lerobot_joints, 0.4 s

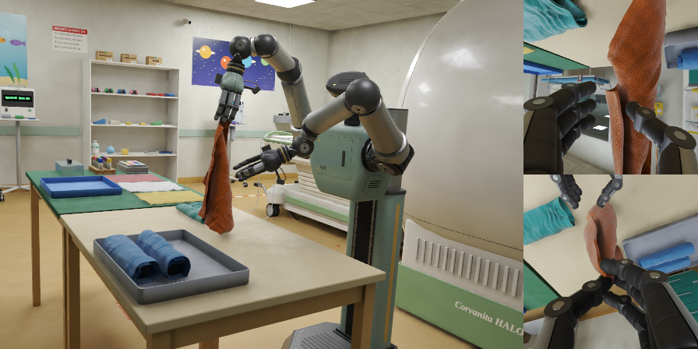R joints 153 -10 -141 59 -71 71 71, 591 -30 1191, 22 0 -97, 25 97 6, 0, tips 0 -8 144, 23 -2 143, 0 10 149, -23 -4 144. L joints 126 23 -105 137 -59 -41 83, 513 -39 1002, 78 -44 -45, 50 87 1, 34, tips 0 27 145, 23 -26 146, 0 -25 147, -23 -25 146. Torso joints 574. Base. Camera 1292 1311 1233, -53 -83 -15, -84 53 5
{"right_j1.pos": 152.6, "right_j2.pos": -9.5, "right_j3.pos": -140.5, "right_j4.pos": 58.5, "right_j5.pos": -71.4, "right_j6.pos": 70.6, "right_j7.pos": 70.9, "right_grip.pos": 0, "right_thumb_x.pos": 0.0, "right_thumb_y.pos": -7.6, "right_thumb_z.pos": 143.8, "right_index_x.pos": 23.0, "right_index_y.pos": -2.3, "right_index_z.pos": 143.4, "right_middle_x.pos": 0.0, "right_middle_y.pos": 10.2, "right_middle_z.pos": 148.9, "right_ring_x.pos": -23.0, "right_ring_y.pos": -3.6, "right_ring_z.pos": 143.9, "left_j1.pos": 126.2, "left_j2.pos": 23.0, "left_j3.pos": -105.5, "left_j4.pos": 137.1, "left_j5.pos": -59.1, "left_j6.pos": -41.1, "left_j7.pos": 83.0, "left_grip.pos": 27, "left_thumb_x.pos": 0.0, "left_thumb_y.pos": 26.8, "left_thumb_z.pos": 145.0, "left_index_x.pos": 23.0, "left_index_y.pos": -25.6, "left_index_z.pos": 146.4, "left_middle_x.pos": 0.0, "left_middle_y.pos": -25.1, "left_middle_z.pos": 146.9, "left_ring_x.pos": -23.0, "left_ring_y.pos": -25.4, "left_ring_z.pos": 146.2, "t1.pos": 573.8, "forward.pos": 0.0, "left.pos": 0.0, "turn_left.pos": 0.0}

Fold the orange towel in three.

{"right_j1.pos": 152.6, "right_j2.pos": -9.3, "right_j3.pos": -140.3, "right_j4.pos": 58.7, "right_j5.pos": -71.5, "right_j6.pos": 70.3, "right_j7.pos": 70.9, "right_grip.pos": 0, "right_thumb_x.pos": 0.0, "right_thumb_y.pos": 2.1, "right_thumb_z.pos": 139.4, "right_index_x.pos": 23.0, "right_index_y.pos": -2.0, "right_index_z.pos": 143.9, "right_middle_x.pos": 0.0, "right_middle_y.pos": -3.3, "right_middle_z.pos": 143.8, "right_ring_x.pos": -23.0, "right_ring_y.pos": -3.7, "right_ring_z.pos": 143.5, "left_j1.pos": 133.9, "left_j2.pos": 2.7, "left_j3.pos": -111.1, "left_j4.pos": 134.6, "left_j5.pos": -75.5, "left_j6.pos": -45.5, "left_j7.pos": 118.4, "left_grip.pos": 27, "left_thumb_x.pos": 0.0, "left_thumb_y.pos": 27.6, "left_thumb_z.pos": 144.9, "left_index_x.pos": 23.0, "left_index_y.pos": -25.6, "left_index_z.pos": 147.0, "left_middle_x.pos": 0.0, "left_middle_y.pos": -24.1, "left_middle_z.pos": 146.3, "left_ring_x.pos": -23.0, "left_ring_y.pos": -25.4, "left_ring_z.pos": 146.2, "t1.pos": 574.3, "forward.pos": -0.1, "left.pos": 0.0, "turn_left.pos": 0.0}
